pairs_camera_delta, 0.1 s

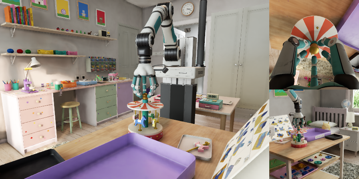R 50 22 816, 1 99 16, -96 6 -28, 47, tips 0 -31 147, 29 -9 146, 19 26 147, -18 26 147, -30 -10 147. Base. Camera 362, -1 -99 -16

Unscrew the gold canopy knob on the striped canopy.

position x=+1 y=+1 z=+0 rotation rx=+0.2 ry=+25.7 rz=+4.2 grip=+1 thumb thumb_x=+0 thumb_y=+0 thumb_z=+0 index index_x=+0 index_y=+0 index_z=+0 middle middle_x=+0 middle_y=+0 middle_z=-1 ring ring_x=+0 ring_y=+0 ring_z=+0 little little_x=+0 little_y=+0 little_z=+0
